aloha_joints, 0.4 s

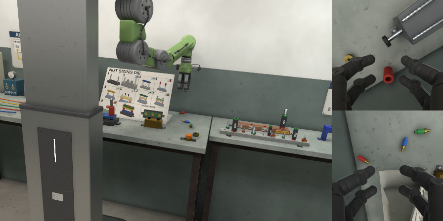R joints 20 0 65 45 125 142 -73, 521 -360 186, 0 0 -100, -100 4 0, 38, tips 19 -27 146, 18 27 147, -18 26 146, -18 -26 147. L joints 14 12 34 62 132 134 -10, 560 313 126, 4 -1 -100, 60 80 1, 40, tips 18 28 146, 18 -28 147, -18 -28 147, -18 28 147. Torso joints 788. Base. Camera -940 -556 499, 94 19 -30, 22 -97 7
[0.247, 0.207, 0.602, 1.075, 2.296, 2.339, -0.181, 0.31, 0.018, 0.028, 0.146, 0.018, -0.028, 0.147, -0.018, -0.028, 0.147, -0.018, 0.028, 0.147, 0.355, -0.002, 1.135, 0.790, 2.176, 2.477, -1.277, 0.30, 0.019, -0.027, 0.146, 0.018, 0.027, 0.147, -0.018, 0.026, 0.146, -0.018, -0.026, 0.147, 0.788, 0.000, 0.000, 0.000]

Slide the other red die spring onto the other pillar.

[0.169, 0.390, 0.365, 1.018, 2.434, 2.124, 0.440, 0.31, 0.018, 0.028, 0.146, 0.018, -0.027, 0.146, -0.018, -0.028, 0.147, -0.018, 0.029, 0.147, 0.356, -0.003, 1.137, 0.790, 2.176, 2.478, -1.279, 0.29, 0.019, -0.027, 0.146, 0.018, 0.027, 0.147, -0.018, 0.025, 0.146, -0.018, -0.027, 0.147, 0.788, 0.000, 0.000, 0.000]
